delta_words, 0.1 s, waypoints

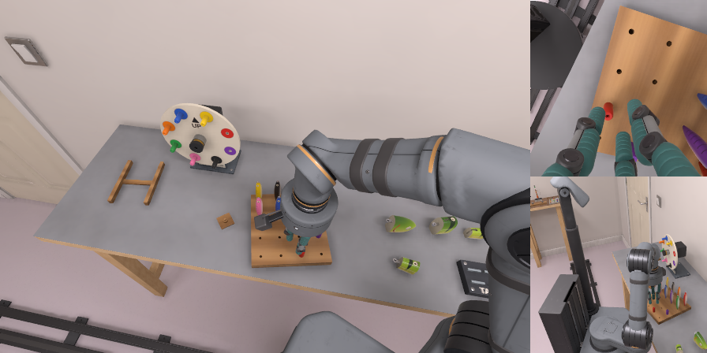R 79 578 252, 0 100 3, -88 -1 47, 29. Base. Camera 668, 0 79 61, 100 0 0

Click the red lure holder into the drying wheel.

R right 14 down 10 near 8 tipnear 2 B500499500
